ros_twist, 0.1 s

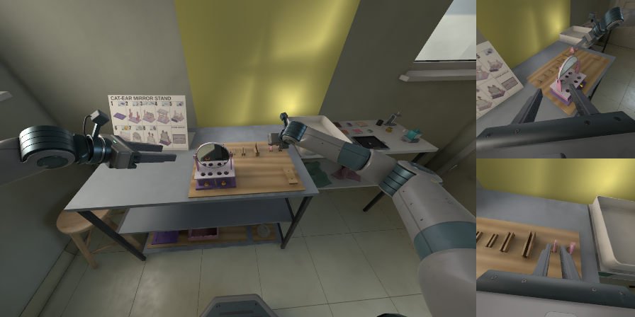R 800 -230 88, 71 2 -71, 2 -100 0, 23. L 568 224 238, 60 -54 -59, -66 -75 1, 70. Base. Head -3 42. Camera 138 -4 590, 74 -4 -67, -5 -100 0

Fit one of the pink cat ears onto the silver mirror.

right_twist: {linear: {x: 0.074, y: 0.003, z: -0.074}, angular: {x: 0.00, y: 0.00, z: 0.00}}
right_gripper: {position: 0.023}
left_twist: {linear: {x: 0.000, y: 0.000, z: 0.000}, angular: {x: 0.00, y: 0.00, z: 0.00}}
left_gripper: {position: 0.070}
cmd_vel: {linear: {x: 0.000, y: 0.000}, angular: {z: 0.00}}
head: {pan: 0.00, tilt: 0.00}
